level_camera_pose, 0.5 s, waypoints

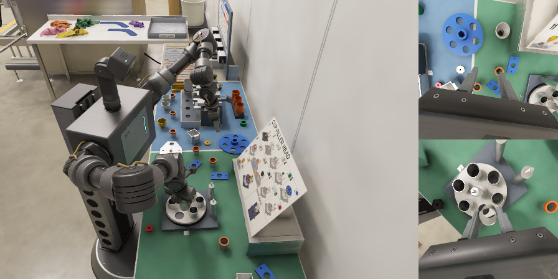R -74 924 719, 11 97 24, 92 0 -40, 37. L 70 851 1132, 26 97 -2, -5 0 -100, 46. Base. Camera 1869, 2 64 77, 100 -3 0
R481731430511597524592500460037 L517713533526597498495500400046 B500500500

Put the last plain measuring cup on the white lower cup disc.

R476745431508597525595500470027 L518713533525597498495500400046
